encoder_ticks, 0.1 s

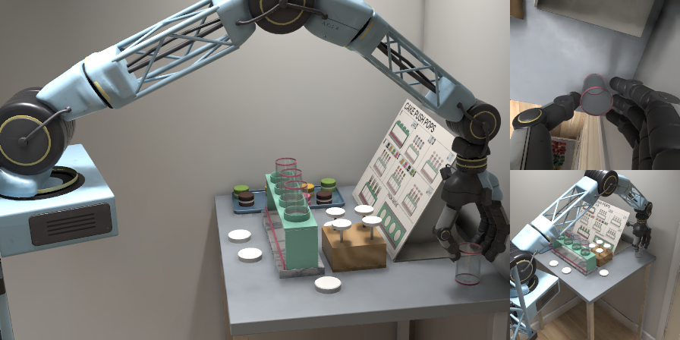R joints 18 59 8 71 -9 49 -3, 874 -205 77, 3 0 -100, 99 -10 3, 45, tips 0 -33 175, 30 31 177, 0 35 178, -30 31 177. Torso joints 620. Base. Camera -35 -1367 761, 34 88 -33, 93 -37 -4
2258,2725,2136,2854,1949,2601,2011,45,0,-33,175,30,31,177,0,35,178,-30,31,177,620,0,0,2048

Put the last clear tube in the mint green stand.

2259,2724,2136,2854,1950,2602,2011,30,0,-27,174,30,27,177,0,26,177,-30,28,177,620,0,0,2048
